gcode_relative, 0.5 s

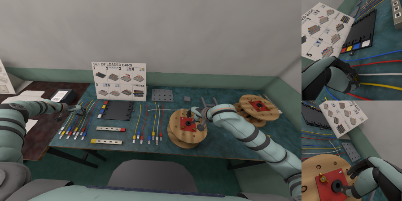R 372 -203 173, 0 0 -100, 94 34 0, 26, tips 13 20 104, 20 59 105, 6 58 105. L 457 533 25, 1 0 -100, -75 66 0, 6, tips 13 -30 105, 20 -47 105, 5 -50 106. Base. Head 3 49. Camera 80 5 660, 65 3 -76, 5 -100 0

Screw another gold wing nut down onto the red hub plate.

T1 G91 G1 X0.0 Y0.0 Z0.0 A0.0 B0.0 C0.0 S25.9
T2 G91 G1 X3.8 Y3.0 Z45.2 A-0.1 B0.0 C24.4 S0.0
T2 M100 (thumb) -0.5 -2.4 -1.1
T2 M100 (index) -0.5 1.4 -0.1
T2 M100 (middle) 0.2 1.4 0.0
